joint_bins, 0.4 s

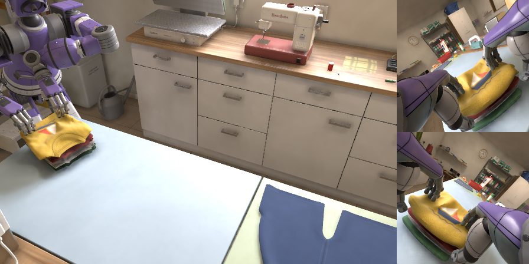R joints 123 94 -102 141 -131 43 -131, 434 -250 98, 23 10 -97, 93 27 25, 56, tips 15 11 124, 21 82 125, 4 82 125, -12 82 121. L joints 123 1 -99 121 42 -103 116, 419 -120 99, 25 -4 -97, -97 4 -25, 56, tips 15 -12 125, 21 -82 125, 4 -82 125, -13 -82 122. Torso joints 392. Base. Camera 1596 -506 850, -56 56 -61, 71 70 0

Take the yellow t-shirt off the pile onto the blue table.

146 114 152 113 198 167 96 148 128 128 128 128 128 128 128 128 128 128 128 128 137 139 156 120 166 137 107 149 128 128 128 128 128 128 128 128 128 128 128 128 127 128 128 128
